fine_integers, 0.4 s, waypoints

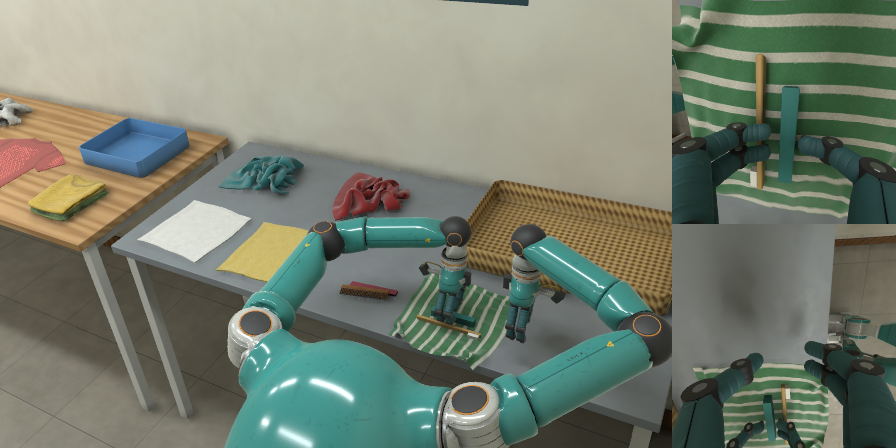R 487 -195 82, 1 0 -100, -100 0 -1, 45, tips 0 -32 146, 12 30 147, -12 30 147. L 522 -14 18, -10 0 -99, 99 1 -10, 25, tips 0 22 129, 12 -20 130, -12 -20 130. Base. Camera -627 -489 1153, 68 47 -56, 50 -86 -10
48711,-19478,8175,-22217,22109,-9,4481,0,-3167,14568,1152,3040,14661,-1152,3009,14695,52155,-1389,1800,-21549,-21852,1155,2540,0,2220,12919,1151,-2028,13019,-1152,-2030,13029,0,0,0

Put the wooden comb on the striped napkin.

48716,-19480,8172,-22217,22108,-8,4390,0,-3188,14569,1151,3064,14661,-1152,2951,14691,49750,-1453,2151,-21362,-21660,1541,3394,0,2750,12889,1152,-2595,13032,-1152,-2597,13041,1,-2,-1
